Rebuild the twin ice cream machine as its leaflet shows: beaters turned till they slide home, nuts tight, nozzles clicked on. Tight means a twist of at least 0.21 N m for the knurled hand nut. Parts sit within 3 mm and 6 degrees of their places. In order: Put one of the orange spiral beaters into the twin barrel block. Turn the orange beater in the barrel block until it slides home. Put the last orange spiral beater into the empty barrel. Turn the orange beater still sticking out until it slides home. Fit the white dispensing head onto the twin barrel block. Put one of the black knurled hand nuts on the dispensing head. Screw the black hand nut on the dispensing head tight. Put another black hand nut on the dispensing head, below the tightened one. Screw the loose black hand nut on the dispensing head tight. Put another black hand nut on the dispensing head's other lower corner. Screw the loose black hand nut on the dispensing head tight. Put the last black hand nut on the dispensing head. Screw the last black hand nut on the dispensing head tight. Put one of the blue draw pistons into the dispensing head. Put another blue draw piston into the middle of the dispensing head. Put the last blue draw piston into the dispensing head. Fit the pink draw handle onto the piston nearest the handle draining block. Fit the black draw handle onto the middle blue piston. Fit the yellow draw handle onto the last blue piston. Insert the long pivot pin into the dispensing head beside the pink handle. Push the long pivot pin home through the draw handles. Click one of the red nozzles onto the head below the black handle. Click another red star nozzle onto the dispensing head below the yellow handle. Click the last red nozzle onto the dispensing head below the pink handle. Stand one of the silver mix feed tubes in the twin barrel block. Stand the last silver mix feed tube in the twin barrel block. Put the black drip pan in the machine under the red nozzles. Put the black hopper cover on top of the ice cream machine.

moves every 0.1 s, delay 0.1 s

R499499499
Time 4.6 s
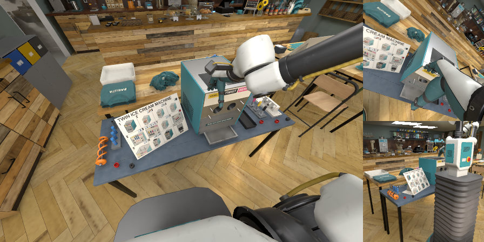C549 R534577353500600500480500598096t515488623i521606624m504606625r487607622l472604602e581484275 E488548

hold
Ri501500500r500489501l500498501
Ri502500500m501500500r500458494l502476507
Ri502500500m502500500r502437467l506446496
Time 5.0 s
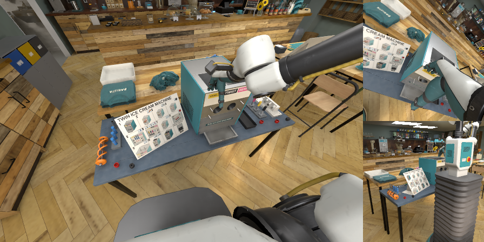C549 R534577353500600500480500598096t515488623i522605624m504606625r487589622l472597606e582485275 E488548

R498498500m502500500r503450448l507439468
Rl505462455
Rl501489465
Rl500500486
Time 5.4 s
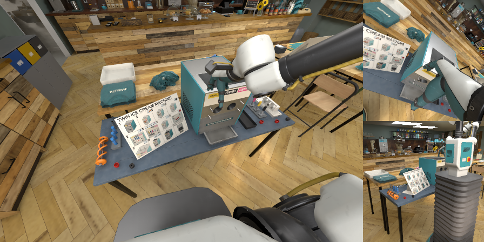C549 R534577353500600500480500598096t515488623i523606624m506606625r490540571l479538566e581484276 E488548

Rr500501495l501500495
Rl501501497 B501502502
Rl500501497 B503509506
Rr500500499l500501499 B506518513
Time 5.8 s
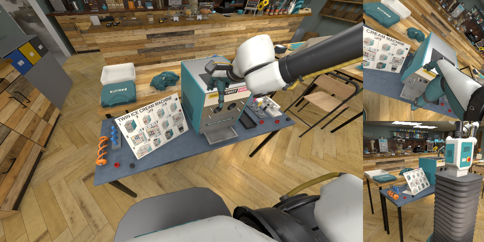C549 R533577353499600500480500598096t515488623i523606624m506606625r490541567l479539560e580484276 E488548

B508528519
B511537526
B513545531
B515551536
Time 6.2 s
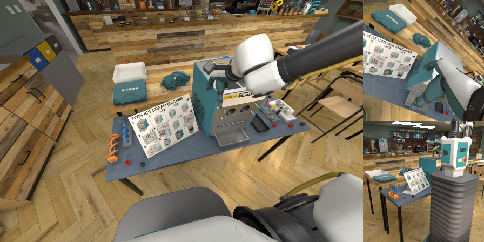C549 R533577353500600500479500598096t515488623i523606624m506606625r490540566l479539560e579483275 E488548

B517557540
B518561543
B518564546
B518566547
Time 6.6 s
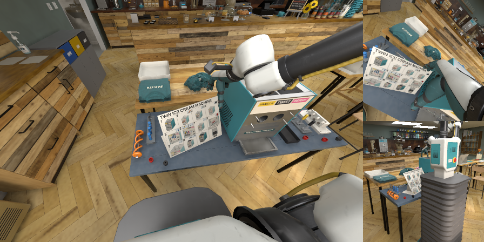C549 R533577353500600500480500598096t515488623i523606624m506606625r490540566l479539560e580484275 E488548

B519567547
B519567547
B518565545
B517561543
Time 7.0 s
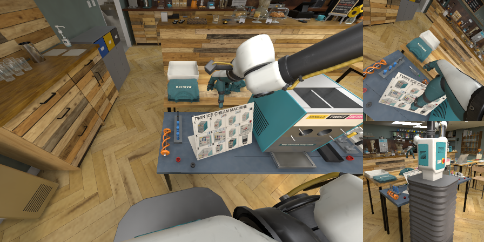C549 R534577353500600500480500598096t515488623i523606624m506606625r490540566l479539560e581484275 E488548

B516555539
B515550535
B513542530
B510535525
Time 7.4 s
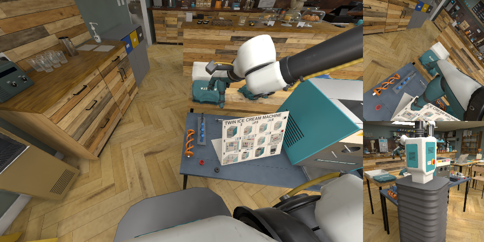C549 R535577353500600500480500598096t515488623i523606624m506606625r490540566l479539560e584485275 E488548

B508526519
B505517512
B503508506
hold
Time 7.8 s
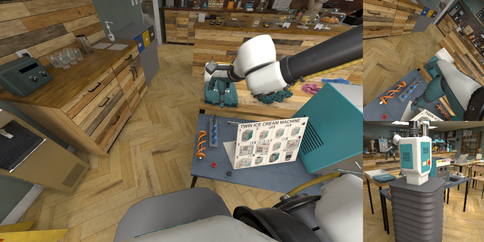C549 R535577353500600500480500598096t515488623i523606624m506606625r490540566l479539560e584485275 E488548

hold
hold
hold
hold
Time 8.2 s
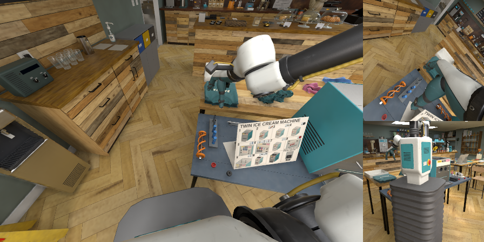C549 R534577353499600500480500598096t515488623i523606624m506606625r490540566l479539560e581484276 E488548

hold
hold
R500499499
hold
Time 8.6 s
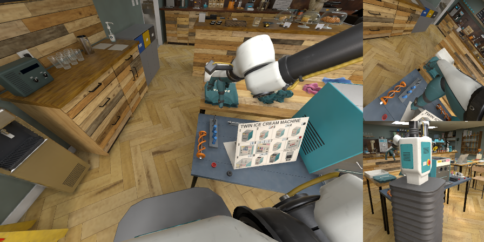C549 R534577353500600500480500598096t515488623i523606624m506606625r490540566l479539560e582485276 E488548

hold
hold
hold
R499498500
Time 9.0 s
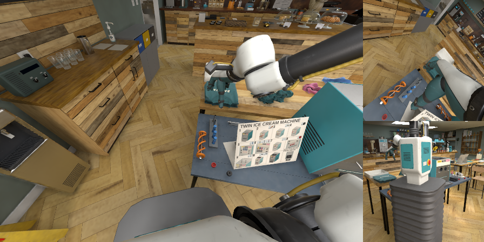C549 R534577353500600500480500598096t515488623i523606624m506606625r490540566l479539560e581484275 E488548

R501496502501500500500
R504495504502500500500
R505494505502499501500
R507493506503499501500
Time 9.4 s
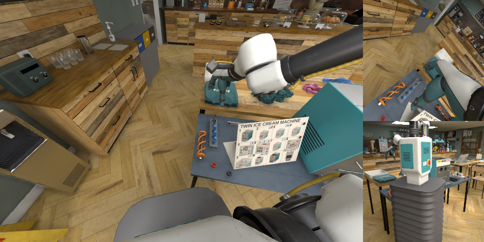C549 R535576355499600502479498598096t515488623i523606624m506606625r490540566l479539560e584486275 E488548

R508491507503499500500
R510490508504500500500
R511490510504500501500
R514490511504499501500
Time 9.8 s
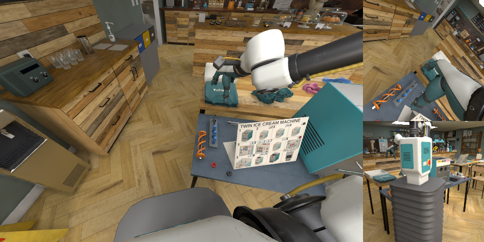C549 R540573359498600507479493597096t515488623i523606624m506606625r490540566l479539560e591490274 E488548

R517489511504499501500
R518489511505499501500
R520490511505500500500
R522491511505500500500
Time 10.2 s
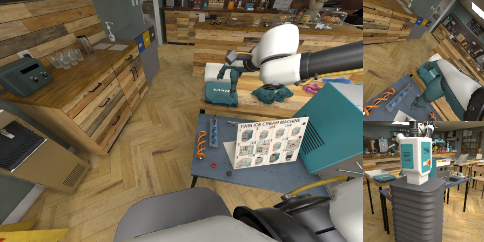C549 R547569363497599513477487597096t515488623i523606624m506606625r490540566l479539560e600498271 E488548

R523493512505500500500
R524495512505499501500
R526497511504499501500
R526499510504499501500
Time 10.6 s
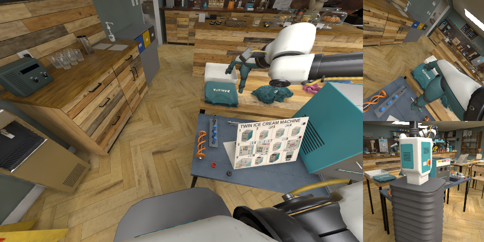C549 R557568369495598519477480595096t515488623i523606624m506606625r490540566l479539560e610511269 E488548

R526502510503499501500
R526506509503499501500
R525509508502498501500
R523513508502498501500
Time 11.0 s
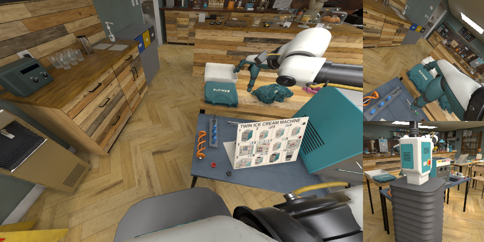C549 R568570372493597523475476594096t515488623i523606624m506606625r490540566l479539560e617528268 E488548

R520517508501497501500
R517521507501497501500
R513523507501496502500
R509527507500495502500
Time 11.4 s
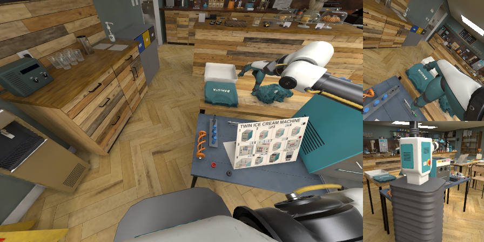C549 R576578375489597524472474592096t515488623i523606624m506606625r490540566l479539560e620549268 E488548

R505529507500493502500
R502531507500493502500
R498531508501493502500
R495533509501493502500e480445526
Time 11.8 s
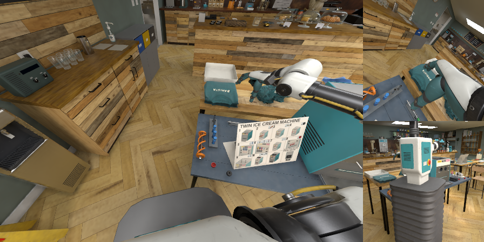C549 R577591378484596522464473589096t515488623i523606624m506606625r490540566l479539560e618537271 E488548

R492534511501493502500e472449537
R490535513501494501500e471468540
R488536513501494500500e478498536
R486536512499493500500e472500542
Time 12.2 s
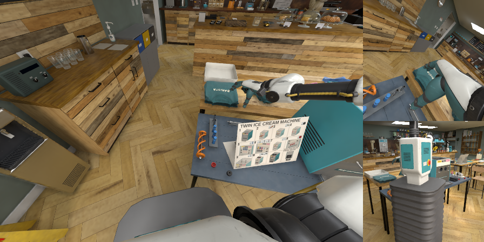C549 R575605383482596523458471586096t515488623i523606624m506606625r490540566l479539560e609523284 E488548

R483541512498493500500e460498553
R479546513498494499500e452503556
R480538515499496497500e456511546
R479537513498496496500
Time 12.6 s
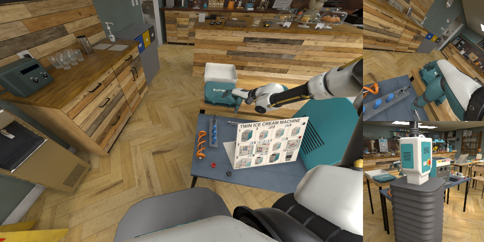C549 R568622389482596519450474583096t515488623i523606624m506606625r490540566l479539560e591524305 E488548

R478537511496496495500
R476535509495496494500
R473533507494496494500
R470531505494495493500
